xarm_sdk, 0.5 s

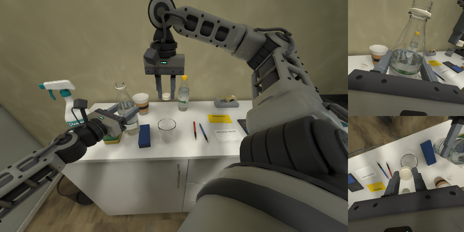R 370 -318 253, 0 0 -100, 77 64 0, 30. L 484 -229 193, 26 -96 0, -96 -26 0, 62. Camera 99 -64 444, 54 -58 -61, -73 -68 0
right.set_servo_cartesian([370.2, -318.1, 252.8, -179.9, -0.2, 129.7])
right.set_gripper_position(235)
left.set_servo_cartesian([483.6, -229.3, 193.0, -99.5, -89.7, -155.2])
left.set_gripper_position(480)

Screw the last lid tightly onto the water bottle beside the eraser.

right.set_servo_cartesian([464.2, -234.1, 347.6, -179.9, 0.0, 179.1])
right.set_gripper_position(0)
left.set_servo_cartesian([483.4, -228.9, 194.1, -92.5, -89.7, -162.2])
left.set_gripper_position(406)
